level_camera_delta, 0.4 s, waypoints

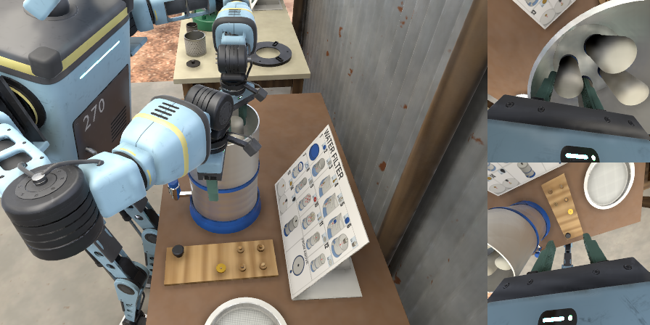R -69 600 552, -1 100 1, -6 1 -100, 54. L -31 659 837, 0 100 0, -72 0 -70, 47. Base. Camera 962, -1 69 72, 100 1 0

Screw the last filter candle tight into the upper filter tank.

R501500500500500500500 L500500500500500500490 B500500500
